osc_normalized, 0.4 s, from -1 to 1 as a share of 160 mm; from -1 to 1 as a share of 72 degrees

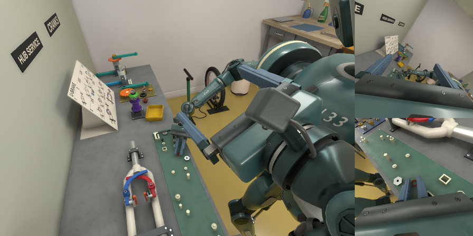R 397 -266 844, 29 74 -61, 93 -37 0, 16. L 338 69 1357, 38 -92 -7, -85 -37 38, 110. Base. Camera 403 309 1518, -1 -77 -63, -100 6 -5

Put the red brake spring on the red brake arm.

[0.035, 0.053, 0.167, -0.003, -0.005, 0.008, 0.75, 0.000, 0.000, 0.000, 0.000, 0.000, 0.000, -1.00, 0.000, 0.000, 0.000]
